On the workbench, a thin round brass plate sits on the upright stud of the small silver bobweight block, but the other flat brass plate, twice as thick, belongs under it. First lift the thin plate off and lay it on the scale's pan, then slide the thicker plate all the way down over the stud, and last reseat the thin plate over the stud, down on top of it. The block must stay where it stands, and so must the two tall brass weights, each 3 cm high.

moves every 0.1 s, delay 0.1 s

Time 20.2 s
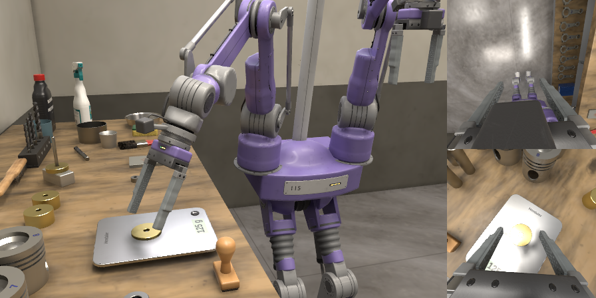C518 R462585408463587466433500574079e523493516 L600528451500600500403500476080e617488549

R500511500
R500507500500499500460
R500503500500499500460
R500501500500500500460
R500501500500500500460
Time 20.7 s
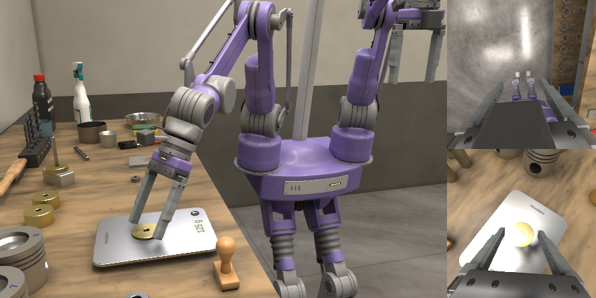C518 R462590408464587466432500573065e522494515 L600528451500600500403500476080e617488549

R500501500500500500460
R500501500500500500490
R500501500500500500490
R500501500500500500490
hold
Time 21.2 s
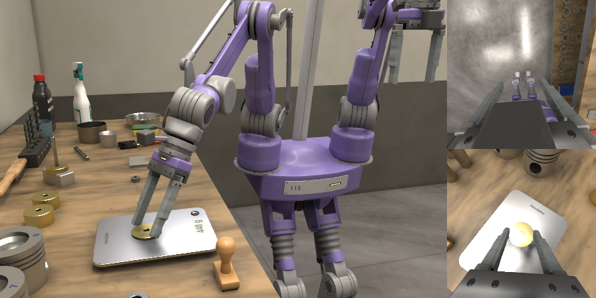C518 R462590408463587466432500573052e522494515 L600528451500600500403500476080e617488549

hold
hold
R500495500
R499487501500501500500
R494477506500502500500
